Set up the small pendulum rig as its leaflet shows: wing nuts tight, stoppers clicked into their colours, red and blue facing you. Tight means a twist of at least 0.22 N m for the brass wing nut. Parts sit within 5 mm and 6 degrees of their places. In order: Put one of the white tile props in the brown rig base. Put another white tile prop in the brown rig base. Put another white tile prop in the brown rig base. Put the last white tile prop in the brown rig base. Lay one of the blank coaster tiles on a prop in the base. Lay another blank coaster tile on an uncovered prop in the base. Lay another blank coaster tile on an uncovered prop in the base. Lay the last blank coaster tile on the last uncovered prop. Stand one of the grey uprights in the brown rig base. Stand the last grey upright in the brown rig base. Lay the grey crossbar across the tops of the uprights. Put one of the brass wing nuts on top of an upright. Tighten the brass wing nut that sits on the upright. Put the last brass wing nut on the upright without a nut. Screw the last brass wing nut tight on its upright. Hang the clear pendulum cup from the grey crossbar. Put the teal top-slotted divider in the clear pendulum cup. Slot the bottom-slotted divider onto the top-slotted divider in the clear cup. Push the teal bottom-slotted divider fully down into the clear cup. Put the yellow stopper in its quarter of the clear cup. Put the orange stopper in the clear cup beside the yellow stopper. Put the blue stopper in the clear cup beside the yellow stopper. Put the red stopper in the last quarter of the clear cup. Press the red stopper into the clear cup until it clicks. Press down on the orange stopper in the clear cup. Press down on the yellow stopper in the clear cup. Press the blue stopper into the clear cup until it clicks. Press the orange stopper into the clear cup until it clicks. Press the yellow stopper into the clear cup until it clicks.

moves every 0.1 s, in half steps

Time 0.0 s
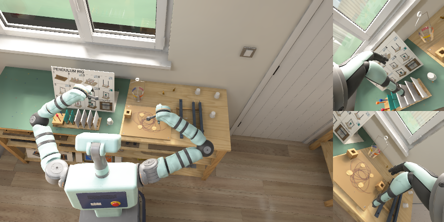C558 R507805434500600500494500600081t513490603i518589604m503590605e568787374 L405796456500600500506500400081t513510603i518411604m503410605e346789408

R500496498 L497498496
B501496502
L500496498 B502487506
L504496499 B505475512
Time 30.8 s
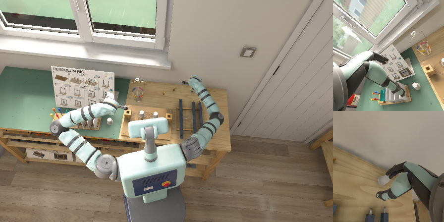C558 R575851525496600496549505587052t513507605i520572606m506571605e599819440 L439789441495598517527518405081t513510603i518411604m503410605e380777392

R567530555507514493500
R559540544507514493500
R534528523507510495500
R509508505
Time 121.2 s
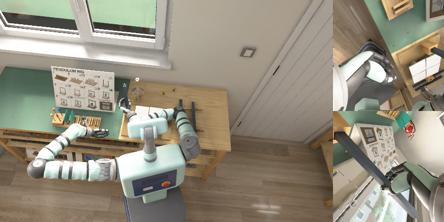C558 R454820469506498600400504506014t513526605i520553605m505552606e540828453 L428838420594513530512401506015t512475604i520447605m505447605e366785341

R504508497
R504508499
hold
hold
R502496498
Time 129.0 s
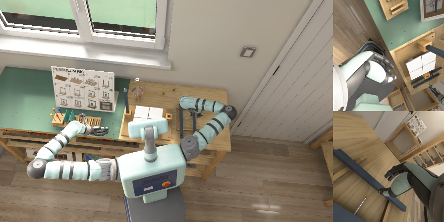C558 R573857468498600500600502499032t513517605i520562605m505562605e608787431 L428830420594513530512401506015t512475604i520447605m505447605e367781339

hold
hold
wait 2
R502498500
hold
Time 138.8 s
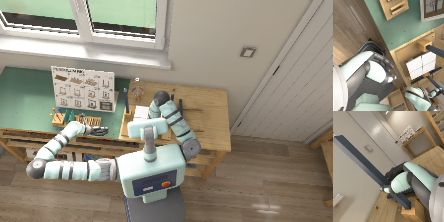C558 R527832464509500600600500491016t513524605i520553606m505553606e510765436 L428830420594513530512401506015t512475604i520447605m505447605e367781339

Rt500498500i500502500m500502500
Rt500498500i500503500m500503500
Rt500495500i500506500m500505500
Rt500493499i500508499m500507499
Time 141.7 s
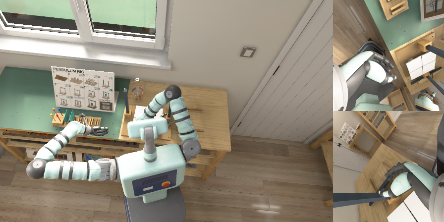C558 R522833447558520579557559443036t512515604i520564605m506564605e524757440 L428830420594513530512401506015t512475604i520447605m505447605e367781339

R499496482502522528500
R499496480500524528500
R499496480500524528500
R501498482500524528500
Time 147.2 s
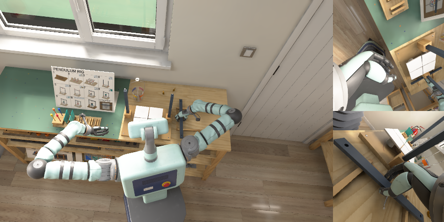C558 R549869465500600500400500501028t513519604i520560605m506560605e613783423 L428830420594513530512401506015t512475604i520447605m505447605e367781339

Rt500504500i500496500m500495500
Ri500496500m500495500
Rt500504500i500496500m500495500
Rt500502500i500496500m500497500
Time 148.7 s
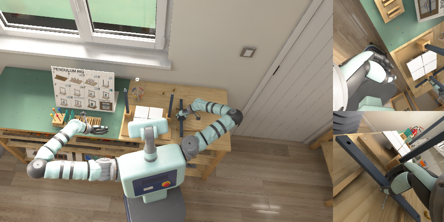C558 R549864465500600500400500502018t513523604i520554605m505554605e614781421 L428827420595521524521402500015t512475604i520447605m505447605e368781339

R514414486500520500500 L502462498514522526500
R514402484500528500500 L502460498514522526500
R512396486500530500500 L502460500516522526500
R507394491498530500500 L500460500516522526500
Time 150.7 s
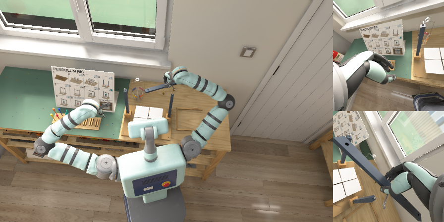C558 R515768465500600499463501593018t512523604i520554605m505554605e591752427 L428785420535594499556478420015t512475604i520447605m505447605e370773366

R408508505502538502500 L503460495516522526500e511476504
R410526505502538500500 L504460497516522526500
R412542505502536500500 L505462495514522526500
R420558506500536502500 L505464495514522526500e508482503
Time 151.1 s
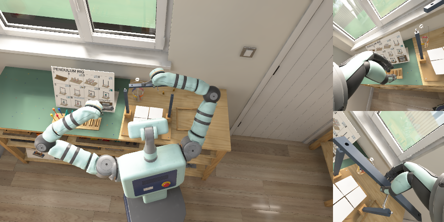C558 R495774467501600500491500600018t512523604i520554605m505554605e570742430 L428777420515599505545498410015t512475604i520447605m505447605e373768368

R434564504500534502500 L506464497516520526500
R464542501502522502500 L505464495516520526500
R492514499 L505468495514520524500
R504500497500500502500 L508480497508512515500e502496502
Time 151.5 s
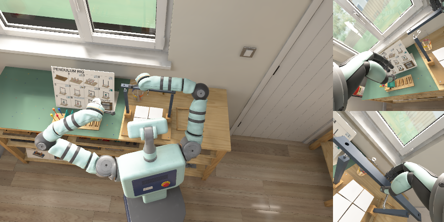C558 R485783468501600501508499600018t512523604i520554605m505554605e558741431 L428771420497599516529516405015t512475604i520447605m505447605e374765368

Rt501509498m500495499
hold
hold
hold
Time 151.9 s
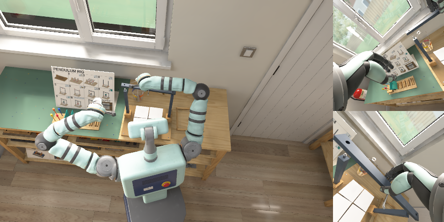C558 R485783468500600501507499600018t512523604i520554605m505554606e558741432 L428770420495598517527517405015t512475604i520447605m505447605e375765367

hold
L506496497
R506496497 L508494497
hold
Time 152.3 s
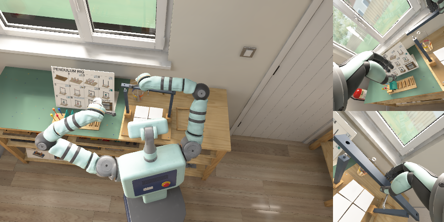C558 R485783468500600501507499600018t512523604i520554605m505554606e558741431 L429770420495598517527517405015t512475604i520447605m505447605e375764368

hold
hold
R502502500499500496500 L502498498
R502506500499500494500
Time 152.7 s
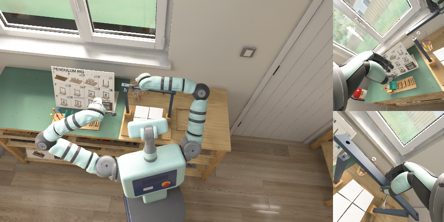C558 R485783468501600500507499600018t512523604i520554605m505554606e558741432 L429770420495598517527517405015t512475604i520447605m505447605e375764368

R500506500501502494500
R500506500501502492500
R502506500501500492500
R502506500501500494500
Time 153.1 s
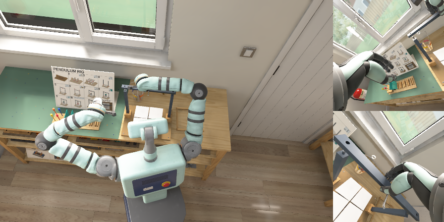C558 R485785468507600501508499600018t512523604i520554605m505554606e555741432 L429770420495598517527517405015t512475604i520447605m505447605e375764368

hold
hold
hold
hold
hold
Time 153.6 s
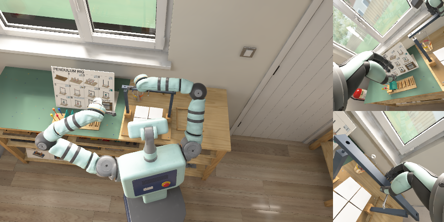C558 R485786468508600501508498600018t512523604i520554605m505554606e554741432 L429770420495598517527517405015t512475604i520447605m505447605e375764368

R502502498500502498500
R500506498t502508498m500495498
R500506498
R502504498
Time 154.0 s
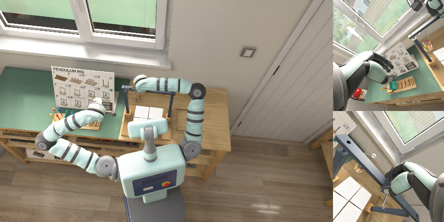C558 R485788468509600501509498600018t513523605i520554605m505554606e553741432 L429770420495598517527517405015t512475604i520447605m505447605e375764368

R504504499
R504504499
R504504497
hold
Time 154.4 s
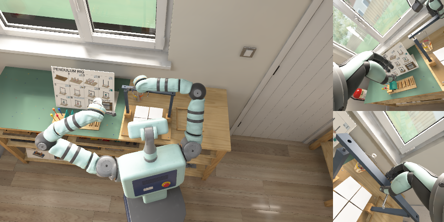C558 R485788468509600501509498600018t513523604i520554605m505553605e554741432 L429770420495598517527517405015t512475604i520447605m505447605e375764368

R502502500
R502502500
hold
hold
R502496498
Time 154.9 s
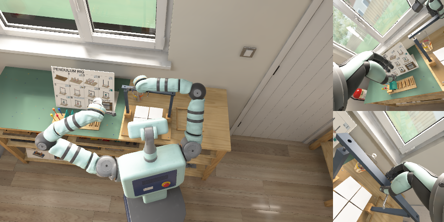C558 R485788468509600501509498600018t513523604i520554605m505553605e554741432 L429770420495598517527517405015t512475604i520447605m505447605e375764368

R502492498
R504488499
R504486497
Rt499508498
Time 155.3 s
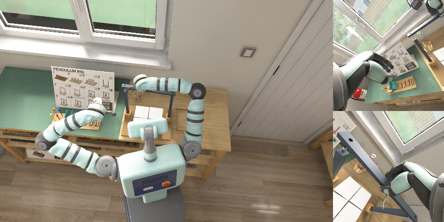C558 R485787468509600501509499600018t513523604i520554605m506553606e554741432 L429770420495598517527517405015t512475604i520447605m505447605e375764368

R502494498
hold
hold
hold
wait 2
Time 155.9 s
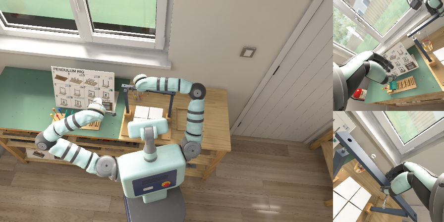C558 R485786468509600501509499600018t512523604i520554605m506553606e553740432 L429770420495598517527517405015t512475604i520447605m505447605e375764368

R502496498500498498500
R502498498499496496500
R502498498499498494500
R502498498499498494500
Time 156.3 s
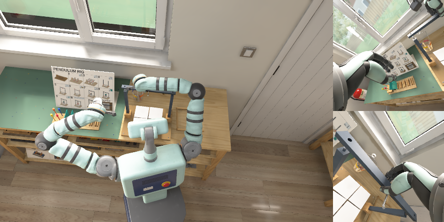C558 R485786468513599500507499600018t512523604i520554605m506553606e553740432 L429770420495598517527517405015t512475604i520447605m505447605e375764368

hold
hold
R504496497
hold
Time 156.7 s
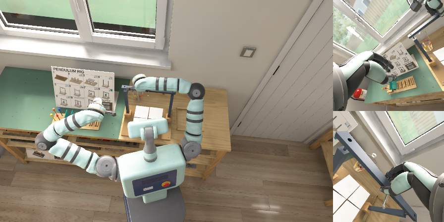C558 R485786468513599500507499600018t512523604i520554605m506553606e552740432 L429770420495598517527517405015t512475604i520447605m505447605e375764368

hold
hold
R504502497
R504506499
R504506499
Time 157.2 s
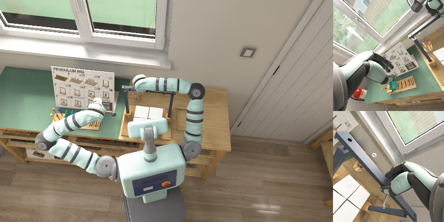C558 R485787468513599500507499600018t512523604i520554605m506553606e552741432 L429770420495598517527517405015t512475604i520447605m505447605e375764368

R504504497500500498500
R504504497
R502504498
hold
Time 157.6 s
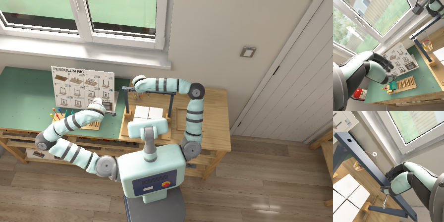C558 R485789468514599500507499600018t512523604i520554605m506553606e552741432 L429770420495598517527517405015t512475604i520447605m505447605e375764368

hold
hold
hold
hold
R502504498
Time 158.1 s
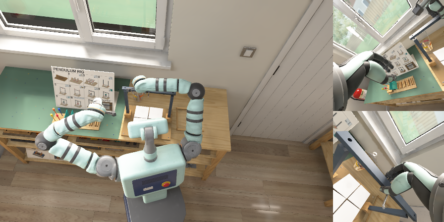C558 R485789468514599500507499600018t512523604i520554605m506553606e552741432 L429770420495598517527517405015t512475604i520447605m505447605e375764368

R502510498
R504514497
R504512497
R502506500
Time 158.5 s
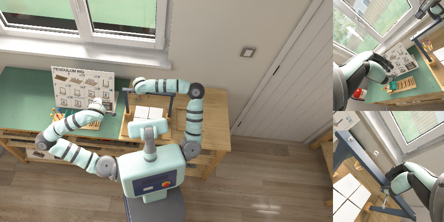C558 R485793468514599500507499600018t512523604i520554605m506553606e552742433 L429770420495598517527517405015t512475604i520447605m505447605e375764368

hold
hold
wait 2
Rt500504500i500498500m500497499
Rt501500500i500499500m500499500
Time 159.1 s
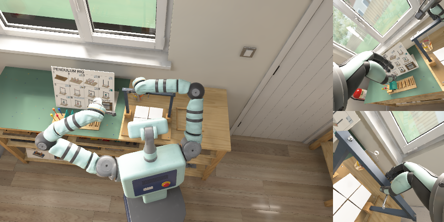C558 R485793468514599500507499600018t512523605i520554605m506553606e552742433 L429770420495598517527517405015t512475604i520447605m505447605e375764368

Rt500499500i500501500m500501500
Rt500499500i500502500m500502500
Rt500499500i500503500m500503500
Rt500498500i500503500m500503500
Rt500493500i500508500m500509500
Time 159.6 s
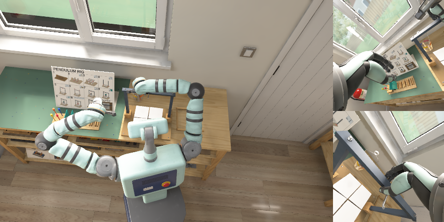C558 R485793468514599500507499600024t513520605i520557605m506557606e552742433 L429770420495598517527517405015t512475604i520447605m505447605e375764368

Rt500495500
hold
Rm500501500
hold
hold
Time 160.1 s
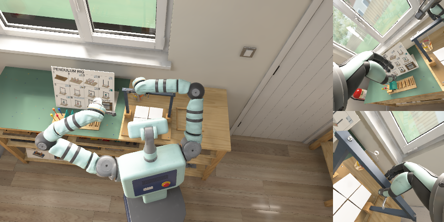C558 R485793468514599500507499600035t513515605i520563606m506564606e552742433 L429770420495598517527517405015t512475604i520447605m505447605e375764368

R502484498
R498458498
R512446510501498506500t500504499i500498499m500497499
R539450535500494514500t501511498i499495499m500494498
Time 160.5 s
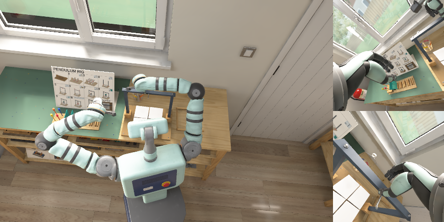C558 R486786470513599500506499600034t513516605i520563605m506563606e553741432 L428770420495598517527517405015t512475604i520447605m505447605e375764368

R567470555498492516500t500504499i500498500m500498499
R584498561498490514500t501509499i500496500m500496499
R586522560500488512500t500496501i500500501m500501501
R581536557499488510500i500501500
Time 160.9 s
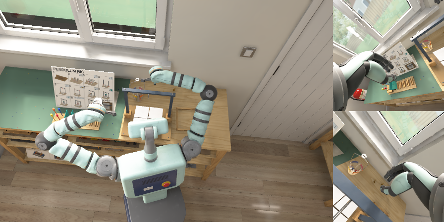C558 R501785483501600499498501600022t513524604i520559605m506559605e572749436 L429770420495598517527517405015t512475604i520447605m505447605e375764368

R573546554501488508500
R566554553501488504500
R562562552501488504500
R556566552503488504500
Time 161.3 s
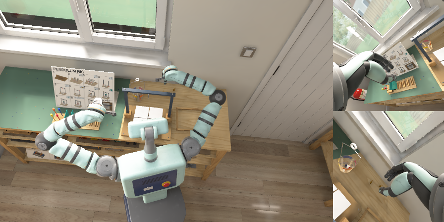C558 R516797495497600499489500599029t513519604i520561605m506560605e587762438 L429770420495598517527517405015t512475604i520447605m505447605e375764368

R552570551502488502500
R546574552500488502500
R542576550500488502500
R538578549502486502500
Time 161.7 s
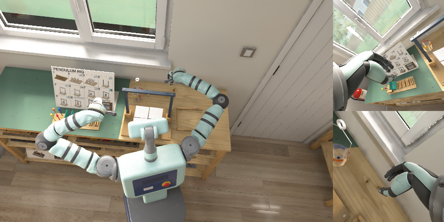C558 R526814507496600499479500598029t513519604i520561605m506560605e593772439 L429770420495598517527517405015t512475604i520447605m505447605e375764368

R534580550502486502500
R532582550502486500500
R526582551502484500500
R521584549502484500500e481540525
